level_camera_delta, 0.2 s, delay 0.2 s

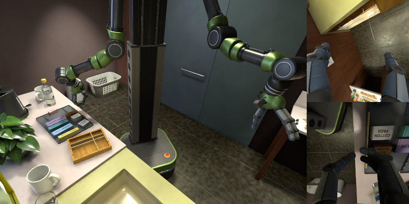R -450 638 929, 0 100 0, -60 0 -80, 10, tips 0 -14 146, 12 13 147, -12 13 147. L 470 406 468, 17 88 -45, -31 48 82, 126, tips 0 75 145, 12 -74 147, -12 -74 147. Base. Camera 711, 3 54 84, 100 -6 0

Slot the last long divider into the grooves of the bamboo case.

R492520517500509500501t500500500i500501500m500501500 L500500500500500500500 B500500500
